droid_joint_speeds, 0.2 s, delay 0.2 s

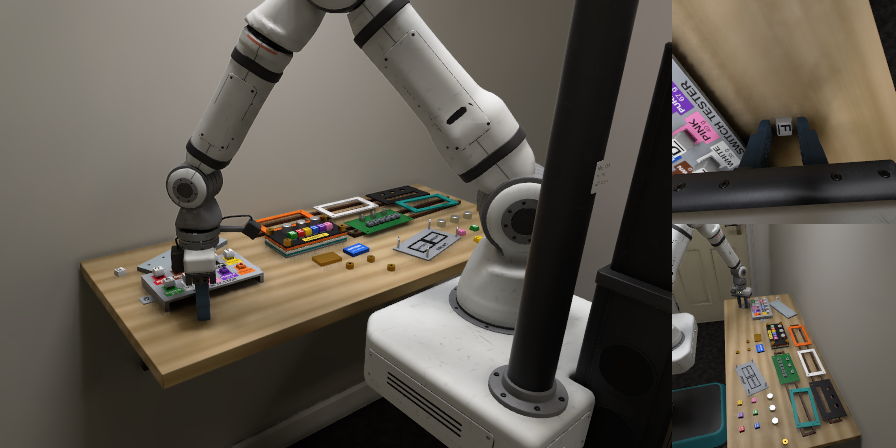R joints -41 37 113 -1 30 -22, 428 320 13, 0 0 -100, -90 44 0, 28. Torso joints 433. Camera -328 664 498, 71 -59 -37, -63 -78 3

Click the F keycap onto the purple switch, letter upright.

[0.02, 0.00, 0.01, 0.09, -0.02, -0.10, 1.00, 0.000]
